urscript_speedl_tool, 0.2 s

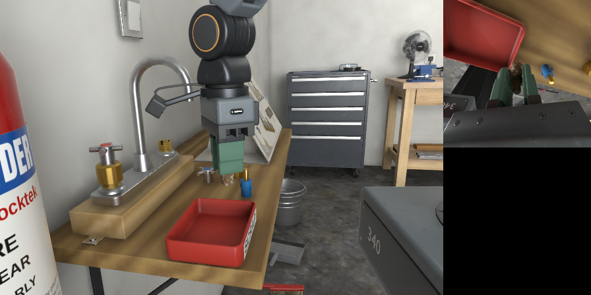R 2 150 465, 0 100 1, -31 -1 95, 18. Base. Camera 240, -1 26 97, 100 4 0

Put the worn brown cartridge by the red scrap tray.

speedl(in_tool([0.108, -0.116, 0.042, 0.00, 0.01, -0.02]), a=5)
rq_move(254)
set_base([0.000, 0.000, 0.00])
